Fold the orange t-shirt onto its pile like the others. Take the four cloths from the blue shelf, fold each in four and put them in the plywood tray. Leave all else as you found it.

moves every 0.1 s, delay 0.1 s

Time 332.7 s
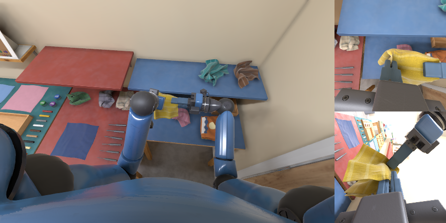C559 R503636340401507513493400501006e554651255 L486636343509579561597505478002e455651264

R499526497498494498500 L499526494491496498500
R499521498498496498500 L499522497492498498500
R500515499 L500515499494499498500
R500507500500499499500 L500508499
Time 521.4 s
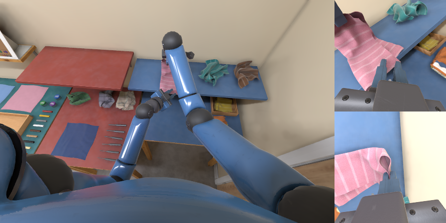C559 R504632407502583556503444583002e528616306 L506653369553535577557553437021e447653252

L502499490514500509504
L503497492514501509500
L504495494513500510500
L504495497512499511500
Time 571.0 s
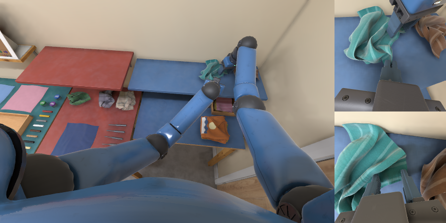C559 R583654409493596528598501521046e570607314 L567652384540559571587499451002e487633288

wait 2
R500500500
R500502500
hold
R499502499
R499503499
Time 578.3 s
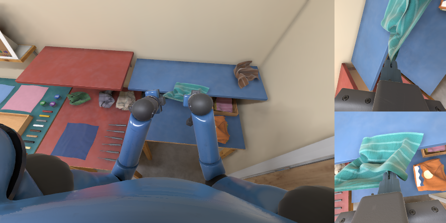C559 R526644350503576565600503492002e546651255 L488640351518566573510572432002e449653255

R476511477505501497500 L467514485501502511500
R481508481504501497500 L473512488501501509500
R488506486503501498500 L480509492500500506500
R496505493 L488505497500499504500
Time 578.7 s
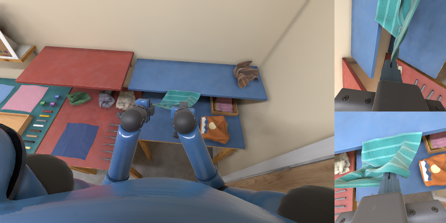C559 R513648340505570571599503490002e548653244 L474647344512568572495573432002e442653241

hold
R504503501499501497500 L497500502
hold
hold
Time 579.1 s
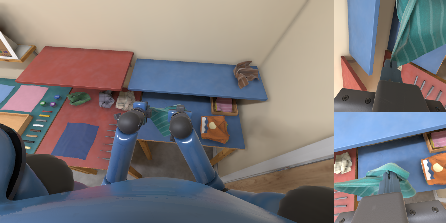C559 R512649339505570572599503490002e548653244 L473648343511569572493573432002e442653239

hold
hold
hold
hold
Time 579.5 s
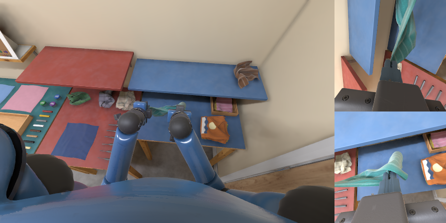C559 R512648339505570572599503490002e548653244 L473648343511568572493573432002e442653240

hold
hold
hold
hold
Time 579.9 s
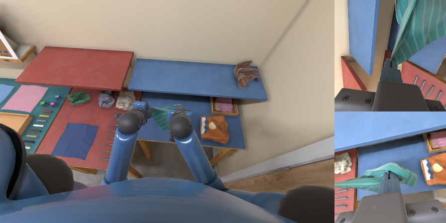C559 R512649339505570572599503490002e548653244 L473648343511569572493573432002e442653239

hold
hold
hold
hold
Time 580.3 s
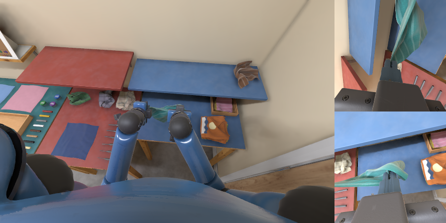C559 R512648339505570572599503490002e548653244 L473648343511568572493573432002e442653240

hold
hold
R502498502498501497500 L497496505
R501494504497501497500 L497493508501498500500
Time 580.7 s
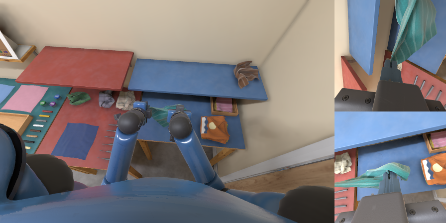C559 R512648339505570572599503490002e548653244 L473648343511569572493573432002e442653239

R500492507497501496500 L498491511501497500500
R500491510497501496500 L498490513
R501489513497501497500 L499487515
R502487515 L499485517
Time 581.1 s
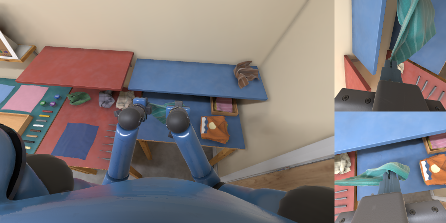C559 R511644342508572569599499490002e542651252 L473644348510568573494573432002e445653247

R503485519498501499500 L499484520501499500500
R504485522497501499500 L500483523
R504486524 L500484525501499500500
R504487525498500499500 L500485526
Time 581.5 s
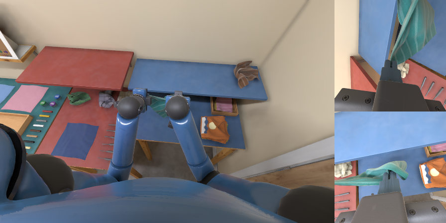C559 R511637351508574567599499489002e537648263 L473637356510567573494574433002e449652260

R504488526497500499500 L500487526
R504489526497500499500 L500488527501499500500
R504491527497500499500 L500489528
R505492528496501499500 L501490529
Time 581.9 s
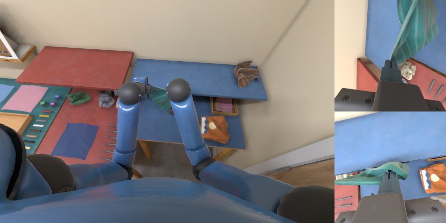C559 R512632360507576565599499489002e534644272 L474632366510567573494574433002e452651269

R505494527496501499500 L501492528
R505496527497500499500 L501494528
R505498526497500499500 L501497527
R505500524497500499500 L501498525499499500500
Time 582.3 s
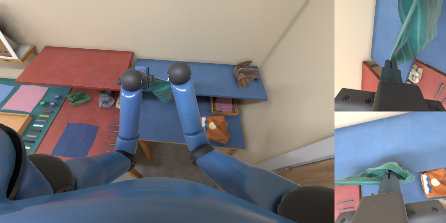C559 R513629373507579561599499489002e532637285 L475629379510567573494574433002e454646282

R506501524497500499500 L501499524
R506501524 L501499524499499500500
R505501523498500499500 L501499525
R505501523497500499500 L501500524499498501500
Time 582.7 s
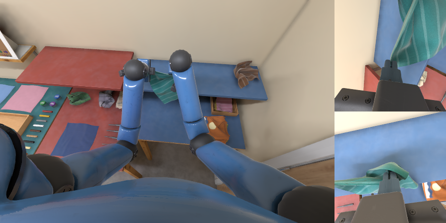C559 R514630384507581558599499489002e532631292 L476629389510569572494573432002e456642291

R505502522497501499500 L501501523
R505503522497501499500 L501501523499499500500
R506504521497500499500 L500502522
R506505520 L501503521499499500500
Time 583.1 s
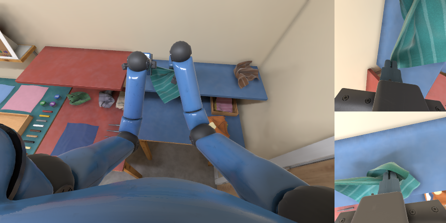C559 R515631393507583555599499489002e532625299 L477630399509570571494571430002e457639297

R505506520498500499500 L501505521499499501500
R505506518497500499500 L500505519499499501500
R505504511 L500503512
R504502504
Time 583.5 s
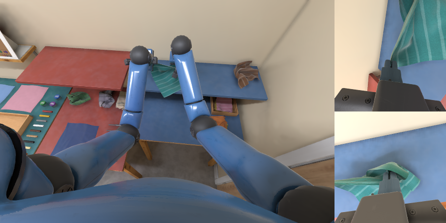C559 R515633401507585553599499489002e532621303 L477633406509572569493570429002e458636301

hold
hold
hold
hold
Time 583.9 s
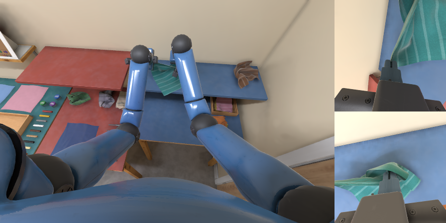C559 R516633402507585552599499489002e532621303 L478633407509572569493570429002e458635302

hold
hold
R503498499500497497500 L499495500
R502495496501494495500 L499491498501499499500
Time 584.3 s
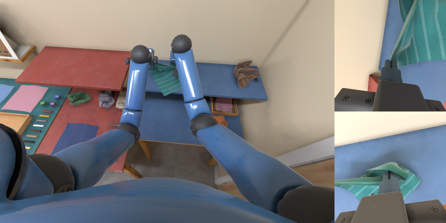C559 R516633402507585553599498490002e532621303 L478633407509572569493570429002e458635302

R501491493502491493500 L499486495502499499500
R501489491502488491500 L498483493502500500500
R500489490502487490500 L499482492502500500500
R500489490503487489500 L499482492503499500500
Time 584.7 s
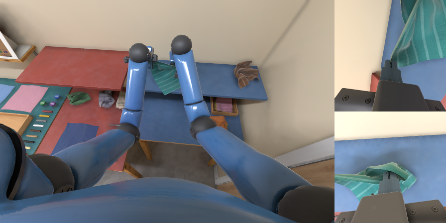C559 R514629399506582557599489506002e532624301 L478627404510570571493571430002e458635302

R500490489503487489500 L499482491503499499500
R500490488502487489500 L500482491503500499500
R500489487502487489500 L500482490
R500490487503487489500 L499482489503499500500
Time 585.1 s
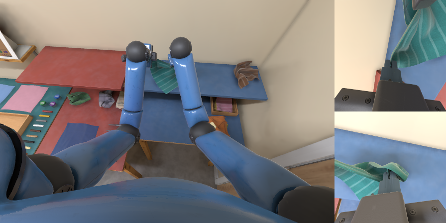C559 R513624394506578562595476522002e531626298 L478621400511567573494574433002e458636301

R499490486503487488500 L499482489503499499500
R499490485502488488500 L499482488503500499500
R500490485502488488500 L499482487503500499500
R500490485503488488500 L499482487503499499500
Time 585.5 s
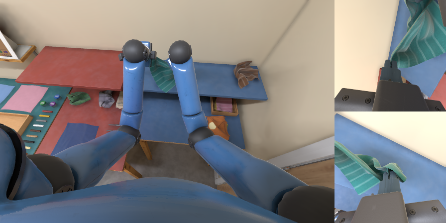C559 R511619388505574567584461538002e530629294 L478614395512565575493576435002e458636300

R499491484503488487500 L499482486504499499500
R499491483502489487500 L498483485504499500500
R500491481502489487500 L498484484503499500500
R500491481503489487500 L498484483503499499500
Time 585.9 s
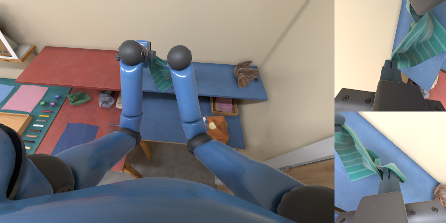C559 R510613380504569572566444550002e529633289 L478606387513561578493579439002e459637299

R500491481503489487500 L497484482504499499500
R500491480502489486500 L497484482504499499500
R500491478503490486500 L496485481504499499500
R501492479503491487500 L496486481
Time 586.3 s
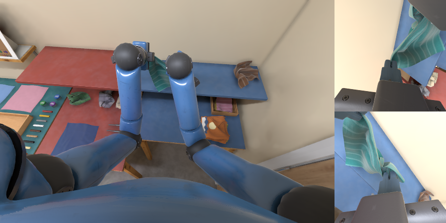C559 R508608371503564577545430556002e528636284 L478600378515558580494582443002e460638297

R502495482502492488500 L496488484503499500500
R503497487500495491500 L496490489
R503500493499498494500 L497494496502498499500
L497496501
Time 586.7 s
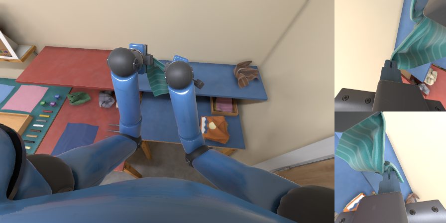C559 R507605365502560580530423557002e527638281 L478597372516556582493583445002e460639296

hold
hold
hold
hold
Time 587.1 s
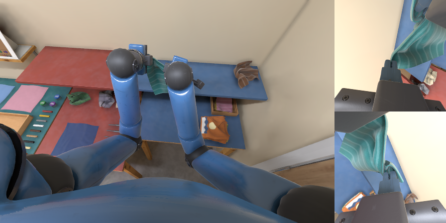C559 R507605364502560580529423557002e527638281 L478597371516555582493583445002e460639295

hold
hold
hold
hold
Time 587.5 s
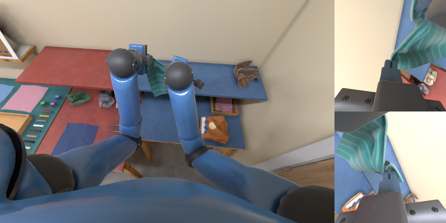C559 R507605364502560580529423557002e527638281 L478597371516555582493583445002e460639296

hold
hold
hold
hold
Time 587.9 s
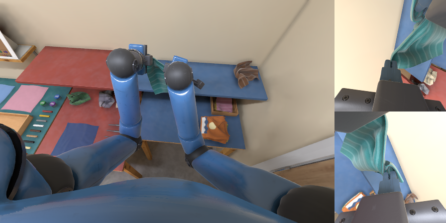C559 R507605364502560580529423557002e527638281 L478597371516555582493583445002e460639296

hold
hold
hold
hold
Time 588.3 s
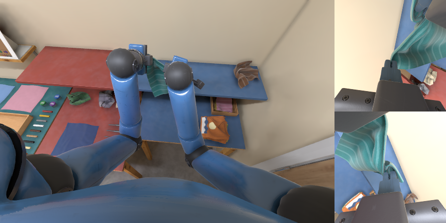C559 R507605364502560580529423557002e527638281 L478597371516555582493583445002e460639296

hold
hold
hold
hold
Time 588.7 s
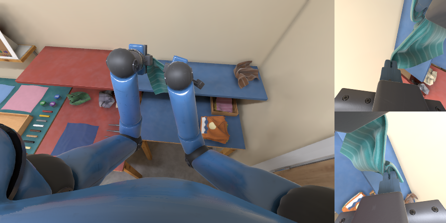C559 R507605364502560580529423557002e527638281 L478597371516555582493583445002e460639296

hold
hold
hold
hold
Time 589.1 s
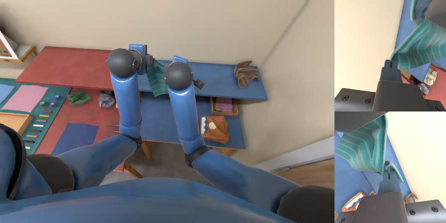C559 R507605364502560580529423557002e527638281 L478597371516555582493583445002e460639296

hold
hold
hold
R504501507499502500500 L498495509
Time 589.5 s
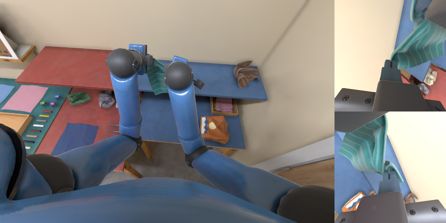C559 R507605364502560580529423557002e527638281 L478597371516555582493583445002e460639296

R503499516498504502500 L498493518502498500500
R503496526498506504500 L499492527
R503495532498507506500 L499492533
R503496535497508508500 L499494535
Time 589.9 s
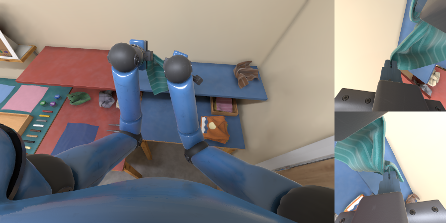C559 R507604371503561579535425556002e526635286 L478595378515555582493584446002e460637300

R504498535496509510500 L499496534
R505503531495510511500 L500503530500500500500
R506508527494511511500 L500511525498500500500
R507513523494511511500 L499516521496500500500
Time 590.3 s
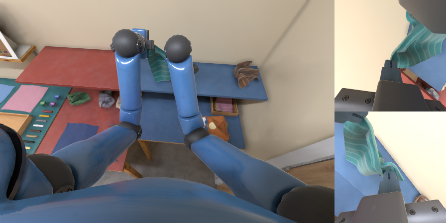C559 R508604386503566575556437554002e527626297 L478597393515556581493583444002e459632305

R506515520494511511500 L499519518495500501500
R507516518493511511500 L499519515495500501500
R507517516493511512500 L499518514496500500500
R506515513494512512500 L499515513497500500500
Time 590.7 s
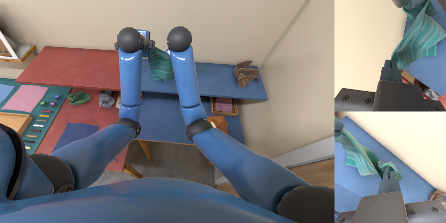C559 R510609394503573569572451549002e528623301 L478604399515562577491579439002e459631307

R505513509494512511500 L499512511
R503509506496512511500 L499505509
R501507502497512512500 L499501507502499499500
R500509498497512512500 L499503503503499499500
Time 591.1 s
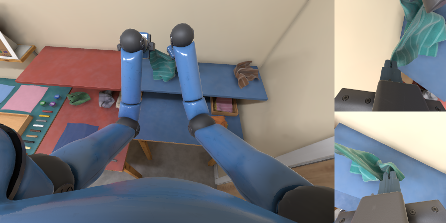C559 R511615398500578562589471536002e530620303 L477610404515564576491577437002e458631307

R500513495496512511500 L500510498503499499500
R500519492495513510500 L499518493
R501523490494513509500 L498525490502499500500
R501526488493512508500 L498529487
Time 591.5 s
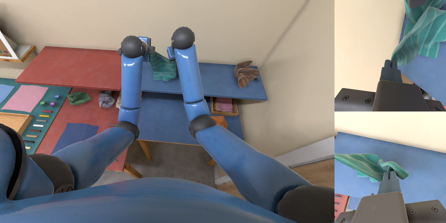C559 R510620396498581559597487521002e531622302 L477615403515561577492579439002e457635302

R502527487493511507500 L498530485
R502527487494509505500 L497530483
R503527486494508504500 L497530482501499499500
R503528484494507503500 L497528482503498499500
